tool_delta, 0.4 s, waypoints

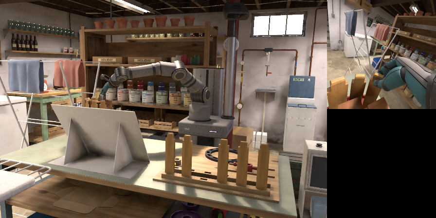R -354 202 1603, -53 84 7, -19 -19 96, 8, tips 13 28 104, 20 48 105, 5 48 105. Base. Camera 461, 0 17 99, 100 -1 0

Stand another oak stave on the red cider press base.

R492497513500500500499t500499500i500501500m500501500
